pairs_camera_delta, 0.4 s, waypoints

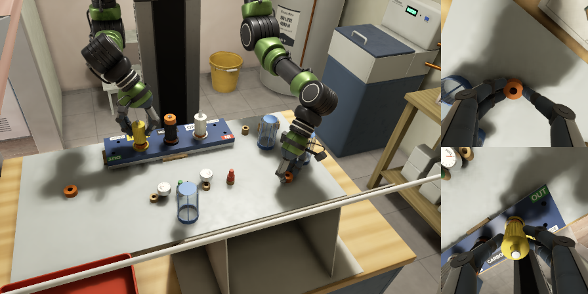R -230 -47 971, -6 76 65, -99 -14 7, 28, tips 0 -23 145, 12 22 146, -12 21 147. L 190 78 973, -5 75 66, -66 47 -59, 23, tips 0 20 145, 12 -21 147, -12 -20 146. Base. Camera 722, 5 -75 -66

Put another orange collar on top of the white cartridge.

R: position x=-1 y=+7 z=+6 rotation rx=-0.2 ry=+0.0 rz=+0.0 grip=-15 thumb thumb_x=+0 thumb_y=+6 thumb_z=-2 index index_x=+0 index_y=-5 index_z=-2 middle middle_x=+0 middle_y=-5 middle_z=-1 | L: position x=+0 y=-1 z=+0 grip=-15 thumb thumb_x=+0 thumb_y=-7 thumb_z=-2 index index_x=+0 index_y=+7 index_z=-2 middle middle_x=+0 middle_y=+7 middle_z=-2
